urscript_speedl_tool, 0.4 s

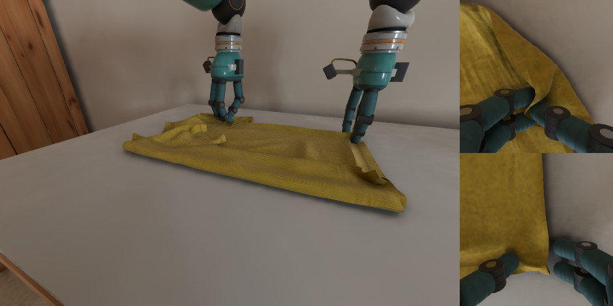R 260 130 366, 0 100 0, 42 1 91, 31, tips 0 -24 145, 12 23 146, -12 23 146. L -4 123 473, 0 100 0, 72 0 70, 0, tips 0 3 141, 12 -8 145, -12 -6 145. Base. Head 24 26. Camera 947, 0 44 90, 100 0 0

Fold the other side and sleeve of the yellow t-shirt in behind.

speedl(in_tool([0.000, -0.009, -0.001, 0.00, 0.00, 0.00]), a=5) # right
rq_move(212) # right
set_thumb([0.000, 0.000, 0.001]) # right
set_index([0.000, -0.002, 0.000]) # right
set_middle([0.000, -0.002, 0.000]) # right
speedl(in_tool([0.000, 0.000, 0.000, 0.00, 0.00, 0.00]), a=5) # left
rq_move(255) # left
set_thumb([0.000, 0.000, 0.000]) # left
set_index([0.000, 0.000, 0.000]) # left
set_middle([0.000, 0.000, 0.000]) # left
set_base([0.000, 0.000, 0.000])
set_head([0.00, 0.00])
